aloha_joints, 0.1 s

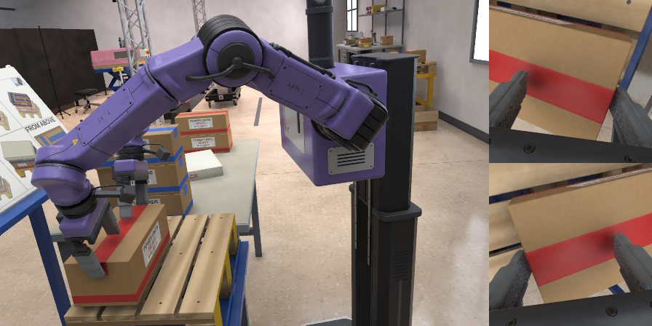R joints 121 2 45 78 -18 -52 68, 552 60 185, 7 34 -94, 19 92 35, 94. L joints 129 16 10 74 22 -72 2, 588 236 187, -7 -34 -94, 19 92 -35, 94. Torso joints 714. Base. Camera 366 934 565, -10 -94 -32, -99 14 -9
[2.256, 0.284, 0.167, 1.299, 0.383, -1.261, 0.028, 1.00, 2.115, 0.038, 0.789, 1.369, -0.315, -0.902, 1.195, 1.00, 0.714, 0.000, 0.000, 0.000]

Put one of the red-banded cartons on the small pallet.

[2.235, 0.293, 0.192, 1.306, 0.401, -1.251, 0.010, 1.00, 2.101, 0.046, 0.799, 1.387, -0.328, -0.827, 1.173, 1.00, 0.715, 0.000, 0.000, 0.000]
